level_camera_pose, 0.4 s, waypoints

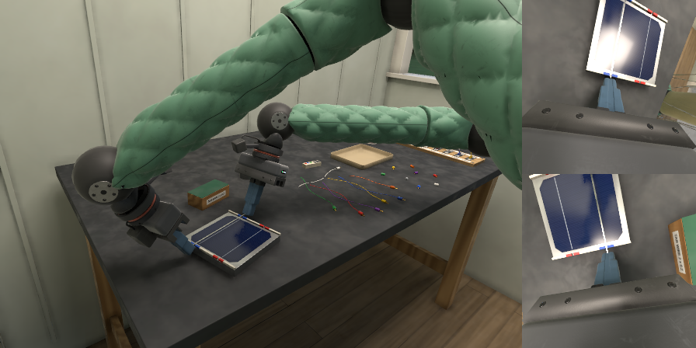R -10 382 662, -26 90 -34, -79 0 61, 0. L -124 383 516, 47 83 31, 77 -21 -60, 0. Camera 412, 2 40 91, 100 -4 0
R497596415474590466421500561000 L469596379547583531577479440000

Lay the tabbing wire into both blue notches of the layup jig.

R497597415474591466421500561000 L469597379547583531577479440000
